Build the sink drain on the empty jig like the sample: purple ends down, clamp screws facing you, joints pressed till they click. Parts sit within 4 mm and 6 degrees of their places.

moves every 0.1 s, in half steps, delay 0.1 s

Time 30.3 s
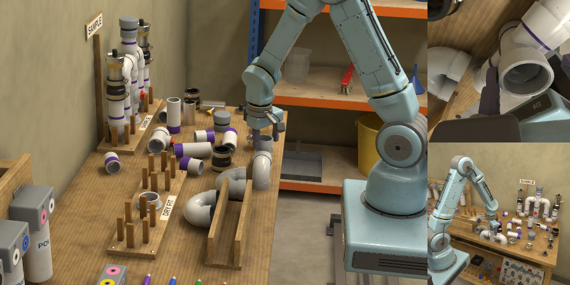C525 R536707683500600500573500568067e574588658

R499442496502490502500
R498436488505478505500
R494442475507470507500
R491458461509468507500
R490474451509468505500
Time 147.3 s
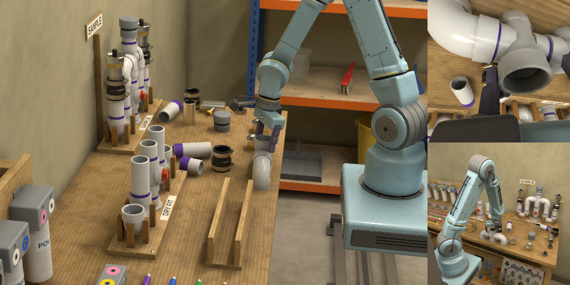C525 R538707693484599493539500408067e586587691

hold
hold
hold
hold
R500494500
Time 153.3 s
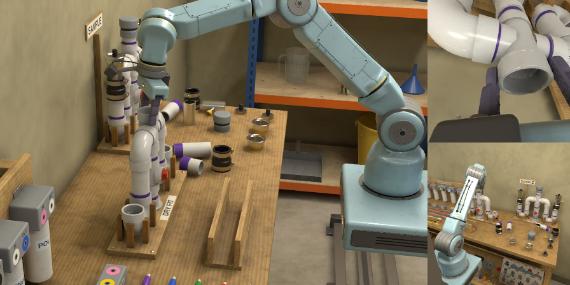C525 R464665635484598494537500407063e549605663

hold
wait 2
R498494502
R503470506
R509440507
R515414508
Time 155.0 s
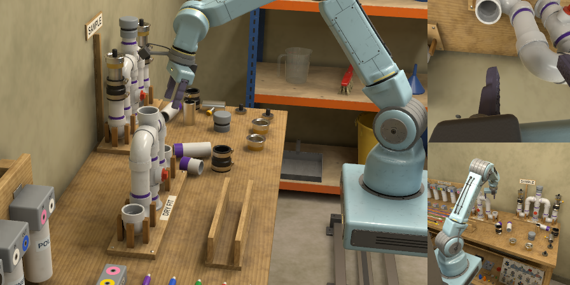C525 R478671671469595489527498404063e569593684

R524568581494506511500
R523568579493506509500
R523566579493508509500
R523568579493508509500e512528569
R521568580495506509500e512536575
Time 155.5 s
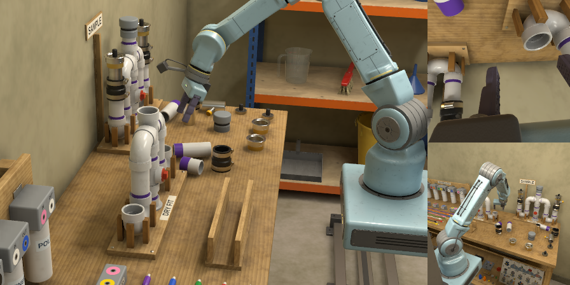C525 R485690693459590486521494402063e573598701

R522568582495506509500
R523566575493506509500
R520564561495506507500
R514562546497504505500
R506548523
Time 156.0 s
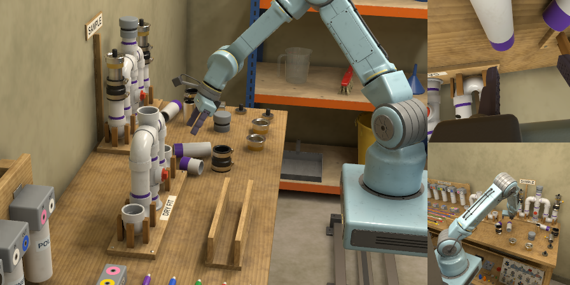C525 R490708712452587485516491402063e575610718

R504536512
R501518504
hold
hold
hold
R500514498500500500496
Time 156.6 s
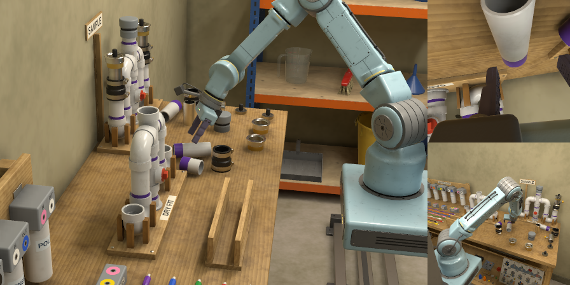C525 R490713713452587484516491402063e574613720

R500528498
R500534500
R502534502
R500536500
R500534498
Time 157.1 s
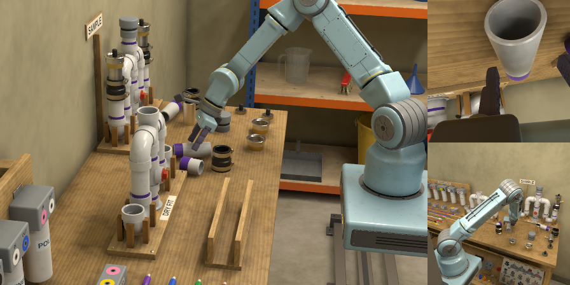C525 R490721713452587484516491402059e570618722

R501524496
R503514493
R501506496
R500502498
hold
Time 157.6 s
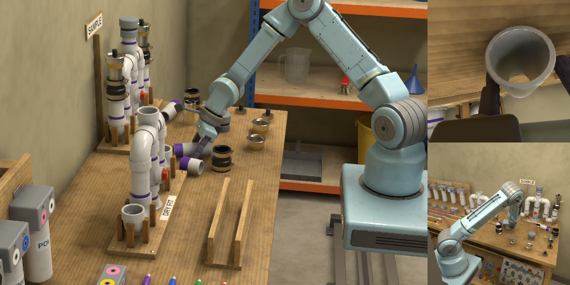C525 R491725712452587484516491402059e568620722

hold
R500500502500500500468
hold
R500500500
hold
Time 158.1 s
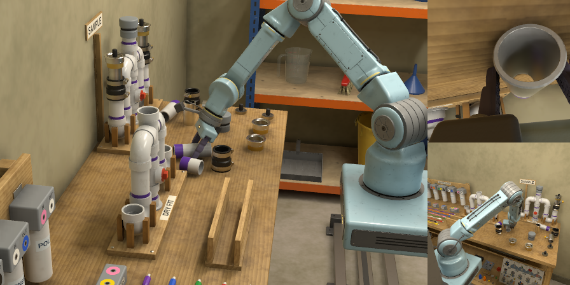C525 R491725712452587484516491402044e568620722

hold
hold
R500498500
R500474500
R500442498
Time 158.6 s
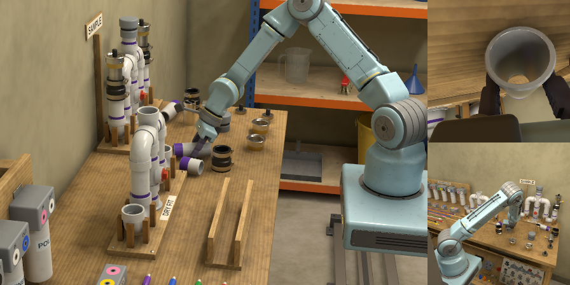C525 R491725712452587484516491402041e569619722

R504420489504492499500e533450480
R509418478512482498500e531444468
R516430463518474497500e523442454
R523446445522470498500e515444445
R526460437522468498500
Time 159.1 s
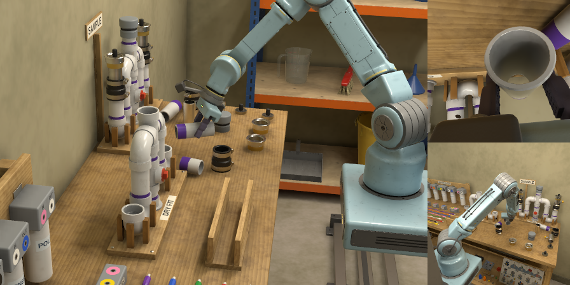C525 R493705706456589486531501405041e576604712

R526468435522468498500
R517474434520468499500
R511476431520468499500
R505482434520468499500
R501484435518468499500
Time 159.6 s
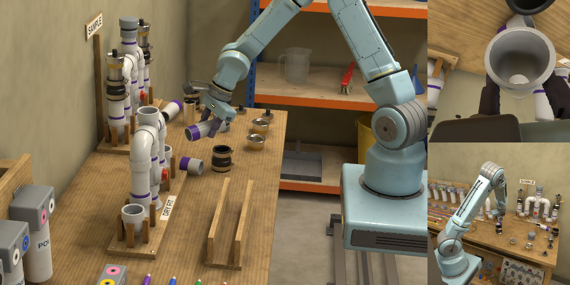C525 R498697688460591492558519421041e576593695

R499484433518468501500
R495486436518468501500
R493488436518468501500
R492488439519468503500e491492457
R491488437521466503500e491494459
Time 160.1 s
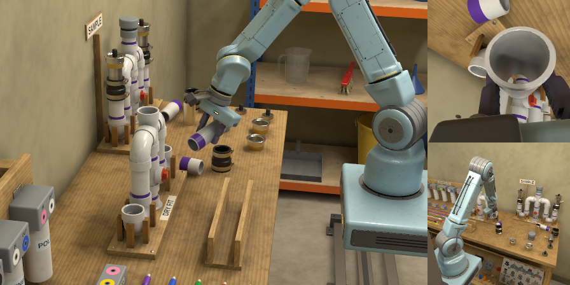C525 R497693670461592496579531447041e574589681

R492490439521468503500
R490490439519468503500
R488490439519468503500
R488492443519468505500
R488490441519468505500
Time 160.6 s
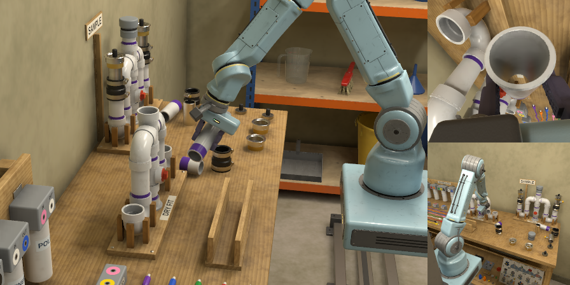C525 R494691653459591501589540480041e572588669

R488490441521468505500
R486492441521468507500
R486492440521468507500e490504463
R486492441521470507500
R484492442521470507500
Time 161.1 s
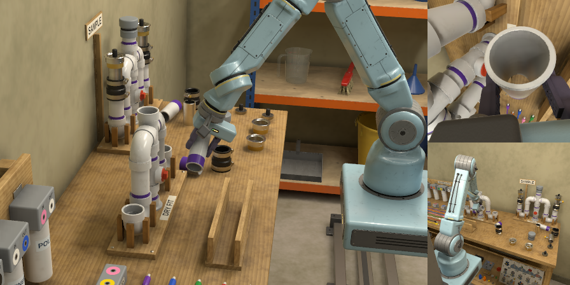C525 R490688637453588506587546516041e569589658

R484492442522470509500
R484490442522472509500
R486490440522472509500
R484492440524472510500
R482492442526472510500
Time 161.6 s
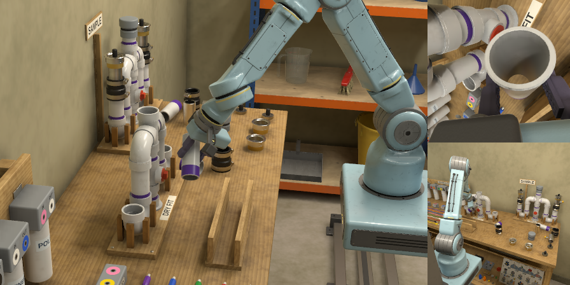C525 R486686621444583509575545549041e567591646

R480490440526474510500
R480490440524474510500
R480492439526474510500e486518464
R480490439526476512500
R477490437526476512500
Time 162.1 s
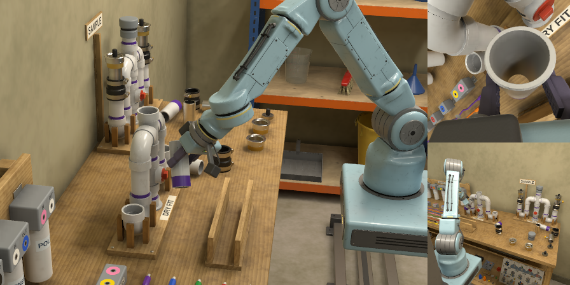C525 R480684605434574514555535576041e563595635

R475490437529478513500
R469490438529478513500
R465490439529480513500
R453490451531482513500
R441494463531482515500
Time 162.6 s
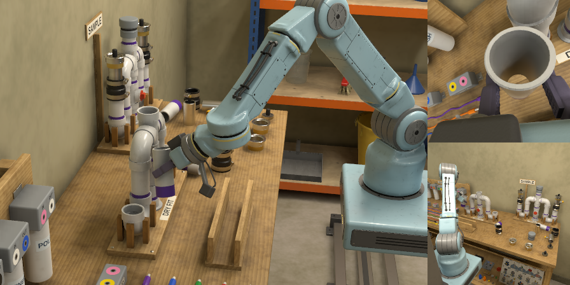C525 R472681588423561517534517592041e560603622

R439506484527484514500
R445520499522488511500
R462530504513494506500
R483532505505498503500
R496522503
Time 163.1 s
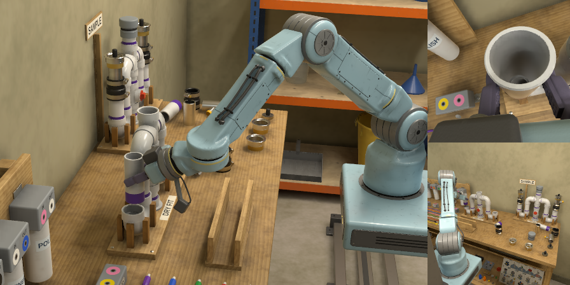C525 R458685585416550520523500597041e553613615

hold
hold
R500506502502500500500
R500512502
R500514500
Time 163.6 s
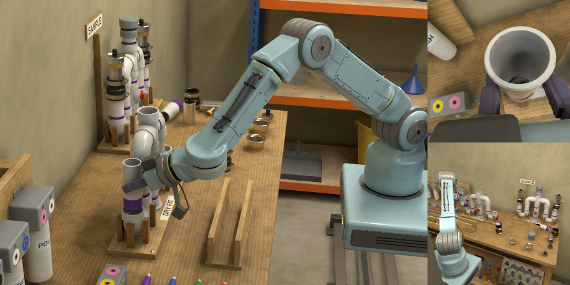C525 R458688585416550520523499597041e553614615

R500514500
R500516500
R500516500
R500516500
R500518500
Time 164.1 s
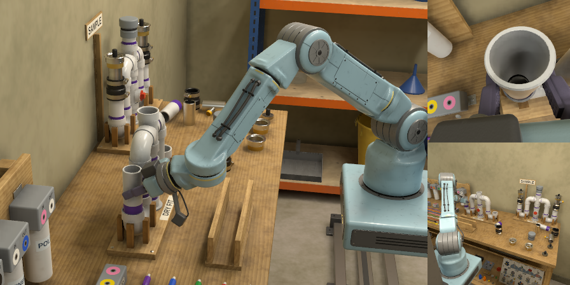C525 R458692585416550520523500597041e551617614

R500522500
R500522500500500498500
R498528500497500496500
R498536500495500495500
R498542500495500495500
